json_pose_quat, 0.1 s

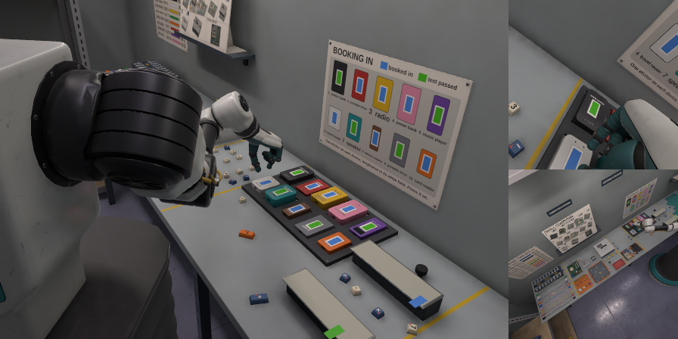R 662 -223 80, 3 0 -100, 63 -78 2, 9, tips 15 30 125, 15 64 126, 7 43 74, -10 40 66, -22 39 60. Base. Camera -338 -344 634, 86 13 -49, 15 -99 1
{"arm": {"position": [0.662, -0.223, 0.080], "rotation": [0.003, 0.943, 0.333, 0.016], "gripper": 0.009, "thumb": [0.015, 0.030, 0.125], "index": [0.015, 0.064, 0.126], "middle": [0.007, 0.043, 0.074], "ring": [-0.010, 0.040, 0.066], "little": [-0.022, 0.039, 0.060]}, "base": [0.000, 0.000, 0.000]}

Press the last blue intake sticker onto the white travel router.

{"arm": {"position": [0.663, -0.224, 0.086], "rotation": [0.042, 0.939, 0.341, 0.012], "gripper": 0.010, "thumb": [0.015, 0.029, 0.124], "middle": [0.006, 0.043, 0.074]}}
